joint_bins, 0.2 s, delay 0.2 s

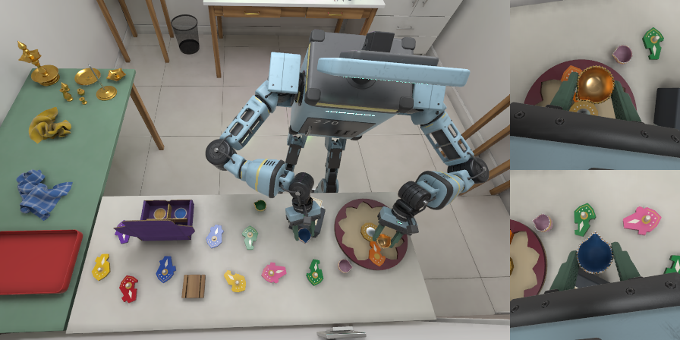R joints 87 39 -71 117 47 -79 -128, 532 -115 160, 52 20 -83, 36 -93 -1, 49. L joints 78 46 -61 120 46 -81 -133, 524 174 155, 52 -17 -83, -31 -95 0, 49. Torso joints 440. Base. Camera 800 -300 1096, -48 -1 -88, -9 100 3

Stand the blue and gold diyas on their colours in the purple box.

128 128 128 128 128 129 127 93 128 127 128 127 128 128 128 92 128 126 103 123
